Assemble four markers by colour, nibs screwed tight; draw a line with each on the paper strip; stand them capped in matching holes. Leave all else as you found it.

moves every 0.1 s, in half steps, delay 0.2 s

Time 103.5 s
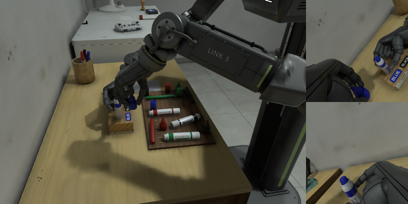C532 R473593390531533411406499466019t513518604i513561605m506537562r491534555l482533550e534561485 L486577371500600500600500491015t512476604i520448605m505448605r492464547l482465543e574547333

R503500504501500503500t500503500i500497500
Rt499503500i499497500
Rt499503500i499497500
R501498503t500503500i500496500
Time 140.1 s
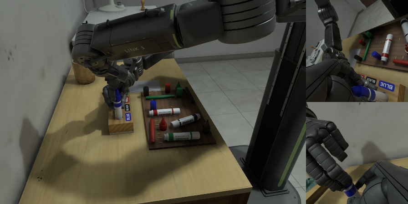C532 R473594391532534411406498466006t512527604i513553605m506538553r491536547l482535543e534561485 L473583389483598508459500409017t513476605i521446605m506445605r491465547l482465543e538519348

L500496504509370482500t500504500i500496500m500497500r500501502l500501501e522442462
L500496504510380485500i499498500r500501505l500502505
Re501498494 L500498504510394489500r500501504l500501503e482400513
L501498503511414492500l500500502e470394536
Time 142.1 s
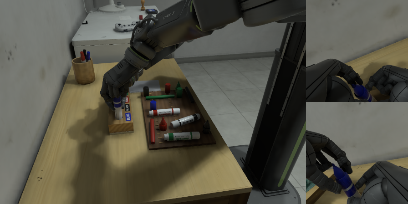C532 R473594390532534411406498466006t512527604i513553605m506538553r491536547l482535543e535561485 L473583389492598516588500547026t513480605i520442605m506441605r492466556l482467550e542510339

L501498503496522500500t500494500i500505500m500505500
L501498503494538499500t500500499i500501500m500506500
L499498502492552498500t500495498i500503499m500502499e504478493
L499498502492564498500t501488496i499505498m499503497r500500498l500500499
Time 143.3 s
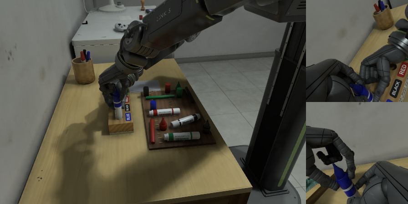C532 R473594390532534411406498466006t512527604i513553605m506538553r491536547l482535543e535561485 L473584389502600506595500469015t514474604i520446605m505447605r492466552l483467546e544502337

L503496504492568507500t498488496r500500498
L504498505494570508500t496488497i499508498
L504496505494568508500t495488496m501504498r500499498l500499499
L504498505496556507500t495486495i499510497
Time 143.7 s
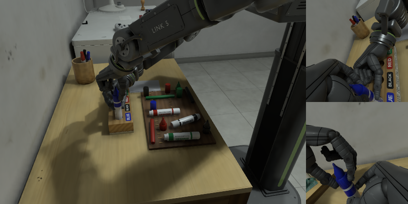C532 R473594390531534411406498466006t513527604i513553605m506538553r491536547l482535543e534560485 L473584389499600499574500432014t516474604i520446605m505448605r492467549l482467544e544504337

L505498503497540505500t494486495
L505498503498530504500r500499499l500499499
R504498502500500500500 L502498501501490498500t493486495
L501498503501482498500
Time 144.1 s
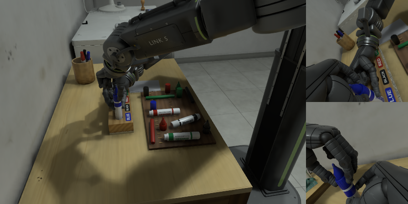C532 R473594391531534411406498466007t514526604i513552605m506538553r491536547l482535543e534560486 L473584389495600498550500413014t516474604i520445606m505448605r492466548l482466543e545511337

hold
Lt499487496r499499500
R502498501
Rt502522492i503480492 Lt500493498i499506498m500502499
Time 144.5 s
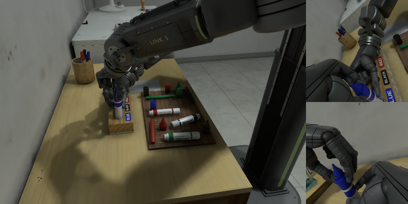C532 R473594391531534411406498467007t513526605i513552605m506538553r491536547l482535543e534560486 L473584389496600498555500417013t511473604i520445606m506449604r492465547l482465542e545511336

Rt500502500i500498500 Lt500499500i500501500m500501500r501501500
Rt500499500i500501500 Lt500501500i500499500m500499500
Rt500499500i500502500 Lt499501500i500498500m500498500
Rt500499499 Lt499501500i500498500m500497500
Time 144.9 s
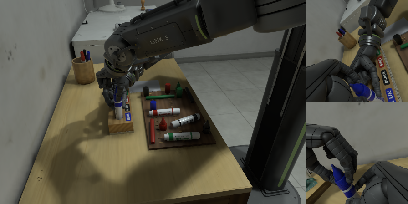C532 R473594391531534411406498467008t513524605i513552605m506538553r491536547l482535543e534560486 L473584389496600498555500417015t512474604i520445605m506449604r491465547l482465542e545511336

Rt500499499i500502500 Lt500502500i500497500m500497500
Rt500493499i500507500m500499503r500500501l500500501 Lt500506500i500495500m500493500r499500502l500500502
Rt500495500i500507500m500500505r500498505l500498504 Lt501506500i500496500r499501503l500501503
Ri500504500m500500505r500499504l500499503 Lm500495501r500501506l500502505
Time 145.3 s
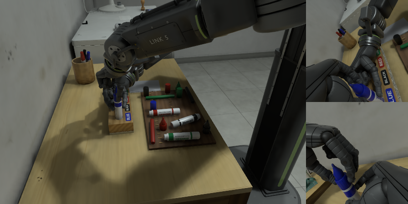C532 R473594391531534411406498466012t513522604i513555605m506538553r491536547l482535543e534560486 L473583389496600498555500417021t511477605i520442606m506445604r492465547l482465542e545511336

Rt499500500m499500505l501499505 Ll500501503
Ri500499500m499499504r500500502 Lt501501500
Rm500499504l501499503 Lr500500503l501501503
R501494507t500501500r500500502l500500501 L502492501
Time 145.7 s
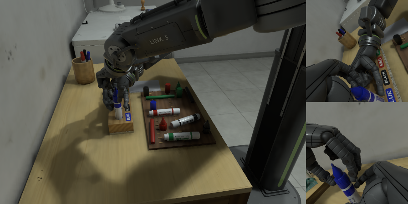C532 R473594391531534411406498466019t513517604i513561605m505537559r491535551l482533547e534560486 L473583389496600498555500417030t512482604i520439606m506439605r492466553l482467547e545511336

R498490517501498503500l500500501 L504482502
R497484528506494510500r500500502 L504462500500498500500
R500476540515484523500 L509440496500494500500e510462485
R514470543526470541500 L519436485501484498500e519450476
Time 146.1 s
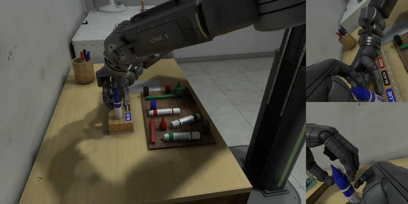C532 R472593392531535412406498466017t513518604i513560605m506537562r491534553l482533549e534560487 L473582389496600498555500417031t513482604i520439606m506439605r492466555l482468550e545511336

R536468539536456557500r500500501 L535454471502472496500
R565470527543444569500 L548492459502460496500
R596478515546438577500 L555536458504454497500
R618486506544432581500e471460557 L549558469504458497500
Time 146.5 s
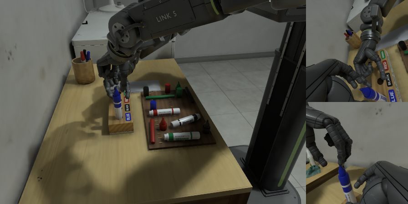C532 R475589399535556425416483448017t513519604i513560605m506537562r491534555l482533550e530557496 L476573386497600498564500423031t513482604i520439606m506439605r492466556l482468550e549503332

R637494500540428579500e475464541 L537556485504466497500
R646500496537424577500e478468525 L521540498502478496500
R650508492532420577500e482476504
R646514487529418575500e482480486 Le493498505
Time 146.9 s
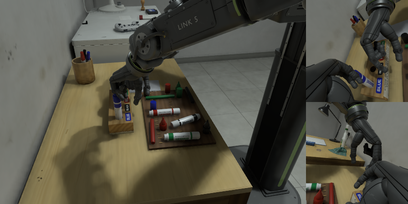C532 R491588400526583452449469420017t513518604i513560605m506537562r491534555l482533550e525550506 L483581381499600499579500438031t513482604i520439606m506439605r492466556l482468550e554502327

R636520484525416574500
R618524484523414570500
R596530484520414566500
R571530485517422558500
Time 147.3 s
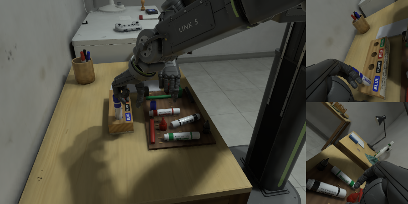C532 R517591399498597477512477403017t513518604i513560605m506537562r491534555l482533550e522547505 L484583381500600499582500442031t513482604i520439606m506439605r492466556l482468550e554502328

R546526490513438545500
R526518493508458529500
R513508497503478515500
hold
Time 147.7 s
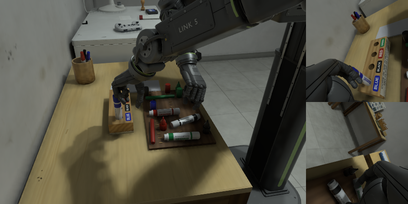C532 R527596397475595480555497417017t513518604i513560605m506537562r491534555l482533550e519543497 L484583381500600499582500442031t513482604i520439606m506439605r492466556l482468550e554502328

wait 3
R501500503
hold
R501502503
hold
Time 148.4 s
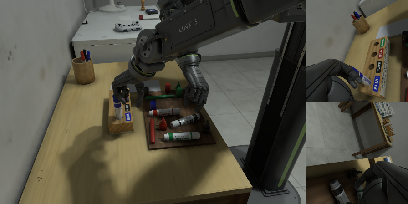C532 R528597396472594480561501421017t513518604i513560605m506537562r491534555l482533550e518542495 L484583381500600499582500442031t513482604i520439606m506439605r492466556l482468550e554502328

hold
hold
R503502499500508500500
R505506498500516500500
R506516496500524500500
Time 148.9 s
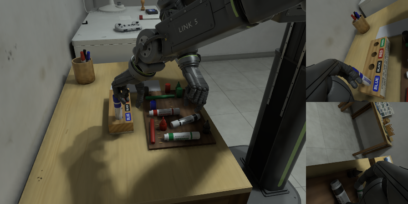C532 R528597396472594480561501420017t513518604i513560605m506537562r491534555l482533550e518542495 L484583381500600499582500442031t513482604i520439606m506439605r492466556l482468550e554502328

R507526495498526499500
R506536496498520499500
R505538498500512500500
R502534501499506502500
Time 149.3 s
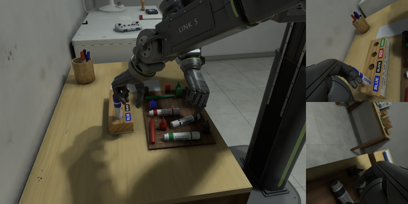C532 R528599396471594482553501415017t513518604i513560605m506537562r491534555l482533550e521546495 L484583381500600499582500442031t513482604i520439606m506439605r492466556l482468550e554502328

R502524501
hold
R504506502
hold
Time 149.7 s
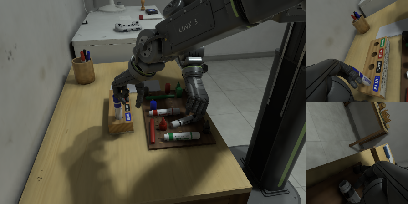C532 R529606395470594484546500411017t513518604i513560605m506537562r491534555l482533550e524551494 L484583381500600499582500442031t513482604i520439606m506439605r492466556l482468550e554502328

hold
hold
Rt500502500i500498500
Rt500504500i500495500
Rt500504500
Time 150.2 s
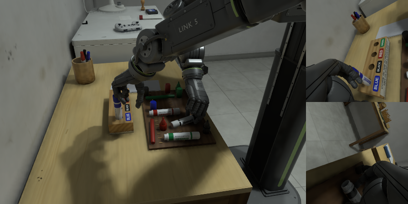C532 R529607395469594484546500411017t513519604i513560605m506537562r491534555l482533550e524551494 L484583381500600499582500442031t513482604i520439606m506439605r492466556l482468550e554502328

Rt500504500i500495500
Rt500504500i500495500
R501498503i500495500
Rt500501500i500498499
